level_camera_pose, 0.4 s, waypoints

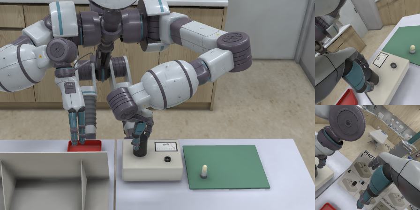R -225 948 1197, 0 100 0, 25 0 -97, 119, tips 21 -14 152, 30 130 154, 6 130 155. L -11 1063 1280, -1 100 0, -39 -1 -92, 58, tips 21 -19 153, 30 -97 155, 5 -97 155. Camera 1935, 3 58 82, 100 -5 0
R444737549500600500525500403119t500500500i500500500m500500500 L497766570499600500461499408058t500500500i500500500m500500500

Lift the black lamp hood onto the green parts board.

L498766570500600500461500408058i500499500
